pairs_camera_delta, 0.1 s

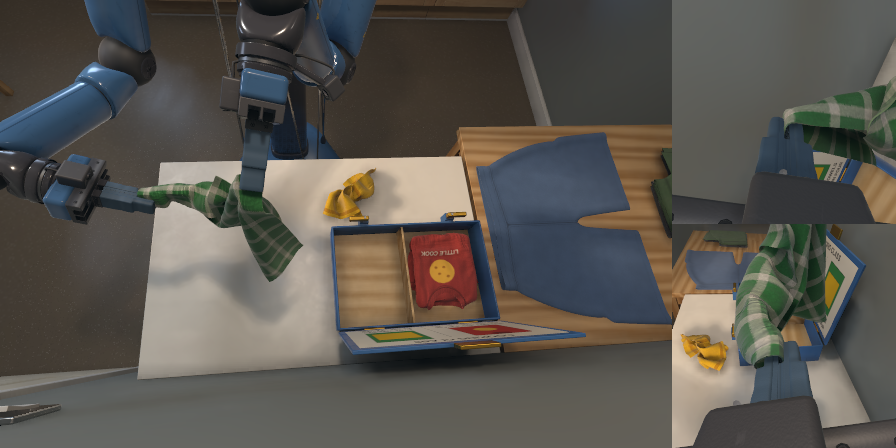R -310 -34 559, 93 21 29, -2 83 -56, 2. L -106 -55 429, -17 96 22, -24 -26 93, 2. Base. Camera 947, 7 -31 -95

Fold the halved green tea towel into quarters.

R: position x=+11 y=+4 z=+17 rotation rx=+5.6 ry=+2.0 rz=+2.1 grip=-2 | L: position x=-10 y=-5 z=-20 rotation rx=-1.4 ry=+4.1 rz=-3.6 grip=-2 | base forward=+0 left=+0 turn_left=+0.0
